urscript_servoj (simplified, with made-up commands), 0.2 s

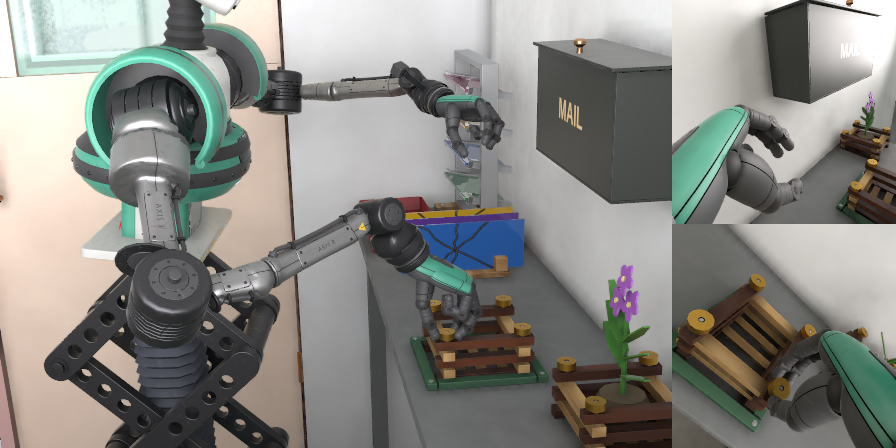R joints 18 52 -30 124 34 -67 30, 450 -184 86, 0 0 -100, 96 29 0, 18, tips 15 31 124, 24 63 125, 6 64 125, -9 41 57, -21 40 52. L joints 40 72 -34 112 115 -31 -5, 519 170 291, 11 -70 -71, -85 30 -43, 32, tips 15 -23 124, 24 -71 125, 6 -70 125, -10 -40 66, -21 -39 59. Torso joints 248. Base. Camera 402 -1432 641, -8 95 -29, 100 7 -4
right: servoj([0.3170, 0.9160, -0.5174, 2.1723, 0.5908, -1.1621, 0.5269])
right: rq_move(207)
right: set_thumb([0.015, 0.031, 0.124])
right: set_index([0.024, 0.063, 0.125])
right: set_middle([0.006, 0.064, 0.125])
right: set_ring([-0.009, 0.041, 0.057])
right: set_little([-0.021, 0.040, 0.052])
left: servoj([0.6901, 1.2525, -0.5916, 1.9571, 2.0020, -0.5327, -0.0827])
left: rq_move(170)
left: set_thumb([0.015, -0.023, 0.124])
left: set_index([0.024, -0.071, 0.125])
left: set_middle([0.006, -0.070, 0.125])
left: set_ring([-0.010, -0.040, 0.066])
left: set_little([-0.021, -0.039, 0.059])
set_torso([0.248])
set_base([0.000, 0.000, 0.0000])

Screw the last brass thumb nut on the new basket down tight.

right: servoj([0.3063, 0.7186, -0.5457, 2.1960, 0.2134, -1.4896, 0.9378])
right: rq_move(246)
right: set_thumb([0.016, 0.040, 0.122])
right: set_index([0.023, 0.058, 0.124])
right: set_middle([0.006, 0.060, 0.124])
right: set_ring([-0.010, 0.042, 0.056])
right: set_little([-0.021, 0.040, 0.051])
left: servoj([0.6888, 1.2505, -0.5930, 1.9550, 2.0012, -0.5322, -0.0848])
left: set_index([0.024, -0.070, 0.125])
set_base([0.000, 0.000, -0.0002])
